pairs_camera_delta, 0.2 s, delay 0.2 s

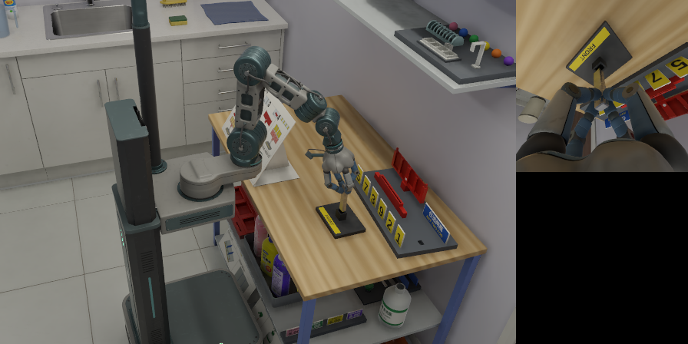R 292 51 1795, 29 79 54, 90 -42 13, 9, tips 0 -15 156, 15 0 157, 0 13 156, -18 0 157. Base. Camera 2093, 4 -79 -61

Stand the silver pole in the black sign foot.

position x=+3 y=+3 z=+8 rotation rx=+0.0 ry=-1.3 rz=+1.8 grip=-9 thumb thumb_x=+0 thumb_y=+16 thumb_z=-10 index index_x=-28 index_y=+0 index_z=-18 middle middle_x=+0 middle_y=-25 middle_z=-17 ring ring_x=+29 ring_y=-1 ring_z=-18 | base forward=+0 left=+0 turn_left=+0.0
